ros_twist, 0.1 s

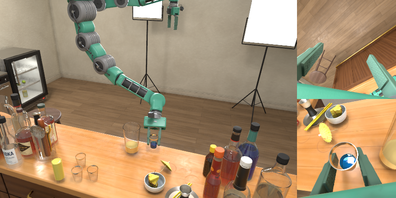R 245 -779 59, -31 -73 -60, -92 39 0, 41. L 645 -27 501, 0 0 -100, 0 -100 0, 104. Base. Camera -64 -1585 727, 29 85 -44, 95 -32 2

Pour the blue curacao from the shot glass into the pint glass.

right_twist: {linear: {x: -0.029, y: 0.016, z: 0.233}, angular: {x: 0.00, y: -0.02, z: -0.21}}
right_gripper: {position: 0.031}
left_twist: {linear: {x: 0.000, y: 0.000, z: 0.000}, angular: {x: 0.00, y: 0.00, z: 0.00}}
left_gripper: {position: 0.104}
cmd_vel: {linear: {x: 0.000, y: 0.000}, angular: {z: 0.00}}
